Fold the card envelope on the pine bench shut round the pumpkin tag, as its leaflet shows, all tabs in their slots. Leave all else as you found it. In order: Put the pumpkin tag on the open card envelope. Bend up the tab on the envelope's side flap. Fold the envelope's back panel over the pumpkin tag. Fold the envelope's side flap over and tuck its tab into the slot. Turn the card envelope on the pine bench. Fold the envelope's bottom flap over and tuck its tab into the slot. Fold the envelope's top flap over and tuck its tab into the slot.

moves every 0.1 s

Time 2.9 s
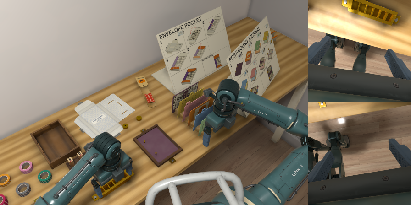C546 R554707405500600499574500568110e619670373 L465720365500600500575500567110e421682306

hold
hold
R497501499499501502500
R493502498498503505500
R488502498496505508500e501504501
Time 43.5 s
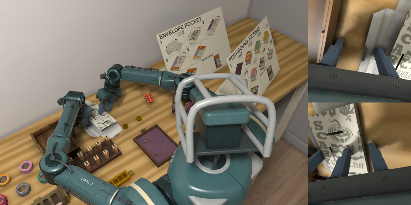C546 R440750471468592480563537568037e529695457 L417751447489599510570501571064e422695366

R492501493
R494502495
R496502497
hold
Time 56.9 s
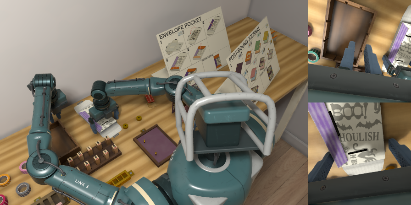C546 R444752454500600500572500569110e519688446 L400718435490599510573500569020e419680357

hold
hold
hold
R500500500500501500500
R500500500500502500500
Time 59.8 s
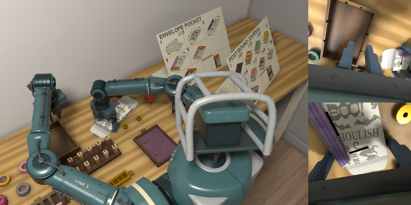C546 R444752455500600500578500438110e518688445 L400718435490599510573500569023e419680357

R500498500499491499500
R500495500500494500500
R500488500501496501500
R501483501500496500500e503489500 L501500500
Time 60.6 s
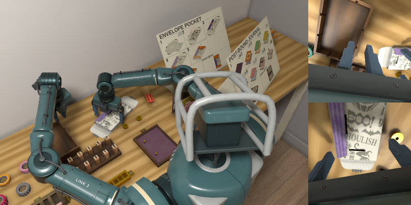C546 R449744459494600502597506475110e525681452 L406719437491599509569500572023e420680358

R520496514503463506500e532493528 L526505508498494500500
R521497514503462506500e533496526 L527508507497494500500
R520498513503462506500e532499523 L527512505496494501500
R520498512503462506500 L525516503494493502500
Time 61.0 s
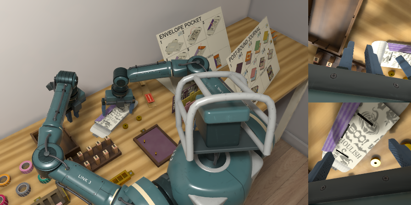C546 R458743464483599500593516532110e540678463 L418723439488599502562505579023e422681363

R520499512503463505500 L521521501493493503500
R519499512502465505500 L517524498493495504500
R516500510502470505500 L511526495493496504500e504505509
R513500508502476504500 L506526493493497504500
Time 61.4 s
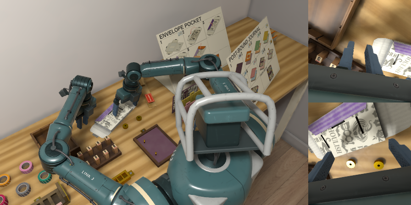C546 R466742469477597494566520573110e552682471 L424734438483598491555517582023e424683368

R510500505502482503500 L502523493493498504500
R507500504501487502500e508499503 L499519494494499504500
R503500502501493501500e503498501 L499514495496499503500
L499509496497500502500
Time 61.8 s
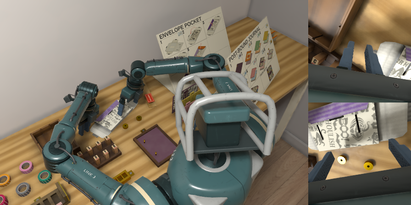C546 R468742470475597491552521583110e557683472 L424741435478596483552527581023e425686370

L499505498
hold
R500500500 L500500500
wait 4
L499499500
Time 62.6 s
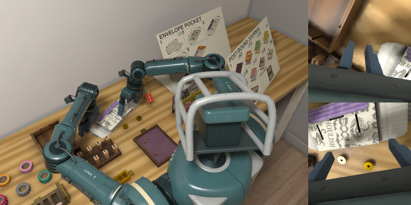C546 R468742470475597492552521583110e557683472 L424742435477596482552528581023e425686371

hold
hold
hold
R501501500500499500460 L500500500499499501500
R501502500500499500460 L500500501497499502500
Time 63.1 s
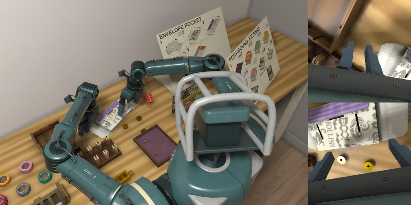C546 R469743470475597491552520583106e557683472 L424742435476595481551529581023e425686371

R501503500499500500460 L500500502496499502500
R500503500500500499460 L500501502495499503500
R500503501500499499460 L500502502494499504500
R500504500500499500460 L501502503493499504500
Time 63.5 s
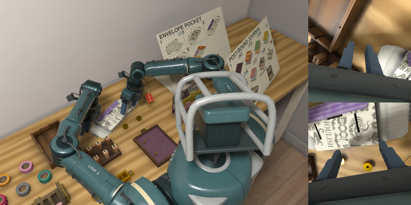C546 R469744470476597491551520583070e556684472 L424742436472592473548538579023e429686376

R501504500500499501460 L501502504493499504500
R501504500500500500467 L501503504493499505500
R500504500 L501503503494499505500
R500504500 L501504503494499504500
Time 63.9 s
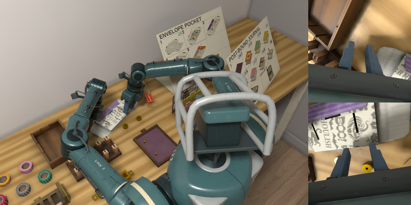C546 R469746470476597491551521583034e556684472 L424744438467587463544549575023e434688383

R500503500 L501505503495499503500
R500503500 L502507504496499502500
L501507503
R500502500 L500506502499500501500
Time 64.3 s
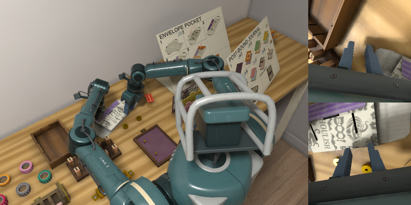C546 R469747471476597491551520583032e556685473 L425746439465584458542554573023e439690387

R500505500 L500506501
R500509500 L500506501
R500507500 L500504500
hold
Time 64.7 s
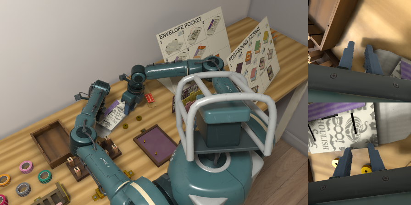C546 R469748471476597491551520584032e556686473 L425748439464584458542554573023e439692388

hold
L502502503
L504502506
R500505500499499500500 L504502507
L504501506
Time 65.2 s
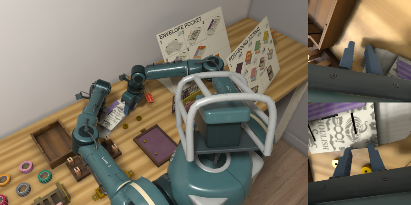C546 R469748471476597491551520584032e556686473 L426748440464583458541555573022e441692389

L502500505
L502498503
L502497502
L502497501
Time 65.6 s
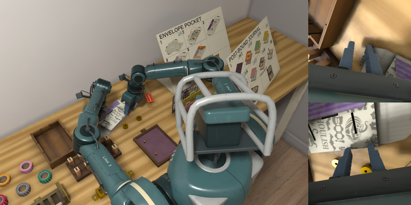C546 R469748471476597491551520584032e556686473 L426748441464583458541555573023e442692390

L500499500
L499501498501500499500
L497503496507501495500
L496504496513502492500e472493473
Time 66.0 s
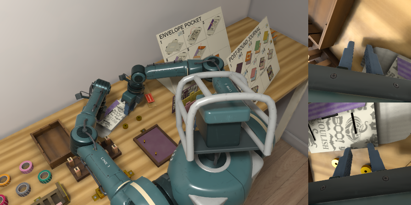C546 R469748471476597491550520584032e556686473 L426748440466586462544550575023e438691387

L497504497515501490500e472494469
L499504498515501490500
L498503499515502490500
L499504499516502490500
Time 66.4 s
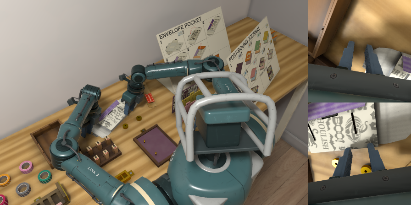C546 R469748471476597491551520584032e557686473 L424749439479596484551525582023e426690373

L500505500515501490500
L500506501514501490500
L500505502509501494500
L499504501
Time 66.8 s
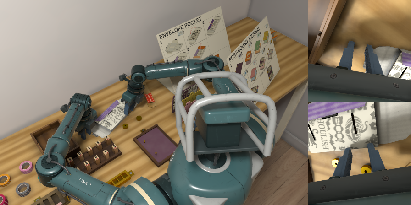C546 R469748471476597491551520584032e556686473 L425751439492600503554502584023e420694363

L500504501
hold
hold
L500503503
L501502504
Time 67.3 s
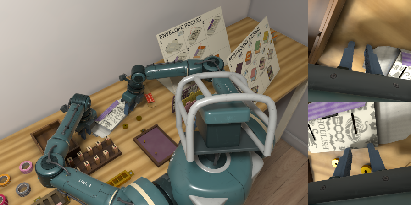C546 R469748471476597491551520584032e556686473 L425751439492600504554501584022e420694363

L501502506
L502502506
L501500503
L501498502
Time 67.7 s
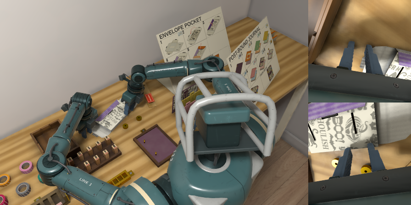C546 R469748471476597491551520584032e556686473 L425751441492600503554502584023e421694364

L501494503501500499500
L502491504
L503489505501500499500
L504488506
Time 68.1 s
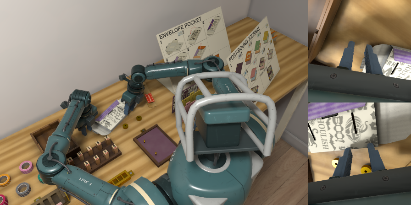C546 R469748471476597491551520584032e556686473 L426747442493600505554500584023e421693364

L505488507
L505490507e504491507
L499496498496500503500
L492503488491500506500
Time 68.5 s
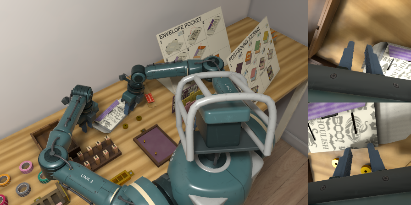C546 R469748471476597491551520584032e557686473 L426744442490599501554505584023e422689367

L490508484488499507500
L493510484486498509500
L504509485484498510500
L514507487484498510500
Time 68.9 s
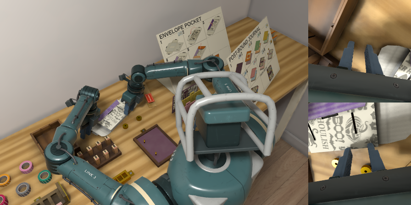C546 R469748471476597491551520584032e556686473 L426747435477595479550530581023e425689371

L515504491485499509500
L510501495487499508500e517495522
L505500499492499505500e512494513
Le505496505
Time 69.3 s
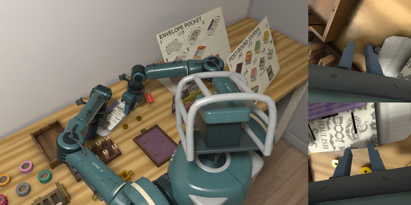C546 R469748471476597491551520584032e556686473 L429748433468588465545547576023e431688379

hold
hold
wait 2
L499502500
hold
